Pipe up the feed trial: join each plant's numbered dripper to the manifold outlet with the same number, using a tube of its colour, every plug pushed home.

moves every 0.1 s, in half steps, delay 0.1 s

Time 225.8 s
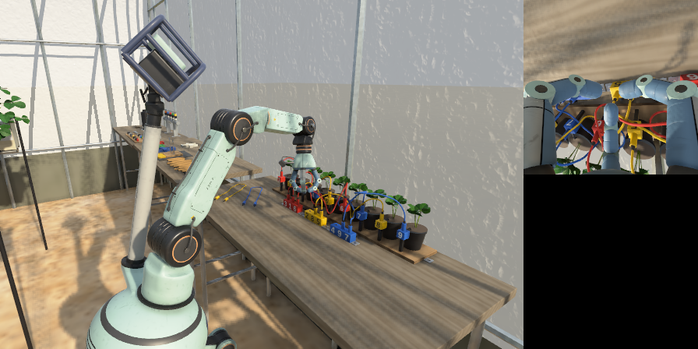C517 R542605531501595468522531592022t500481633i517509633m484510633e481536490

R459512510463488517500
R478508504479494510500
R492504503
hold
hold
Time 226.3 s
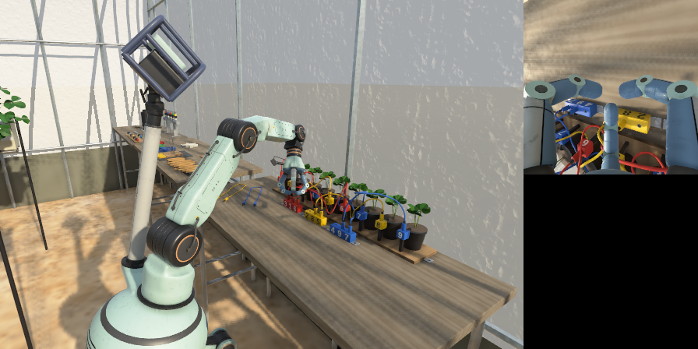C517 R533607533495582443509557582022t500481633i517509633m484510633e483544501

hold
B500502500
B500507500
B500512500
B500516500
B500520500
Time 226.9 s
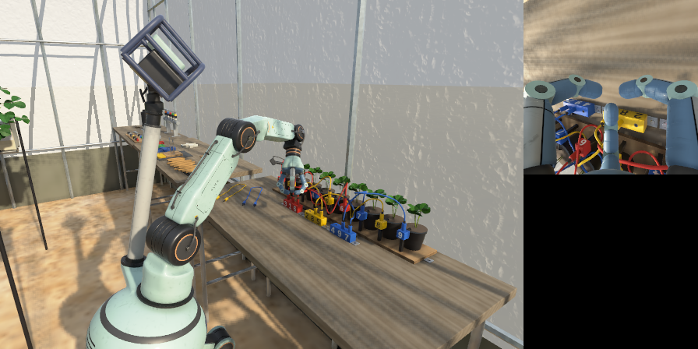C517 R531607535495582443509557582022t500481633i517509633m484510633e482544503

B500524500
B501528500
B501531500
B500533500
B500534500
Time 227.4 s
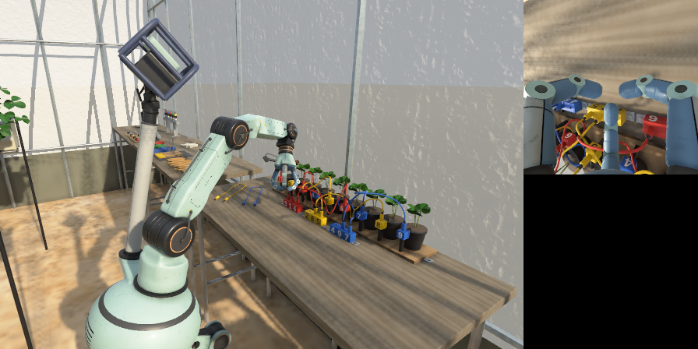C517 R525607547495582443509557582022t500481633i517509633m484510633e475544515

B500536500
B500537500
B500537500
B501537500
B501535500
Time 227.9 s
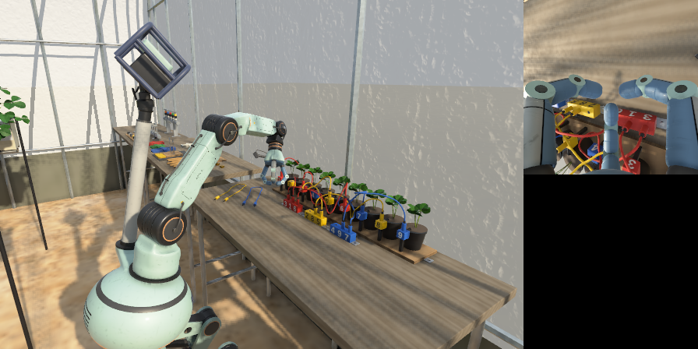C517 R514607564495582443509557582022t500481633i517509633m484510633e465544532

B500534500
B500531500
B500528500
B500525500
B500521500
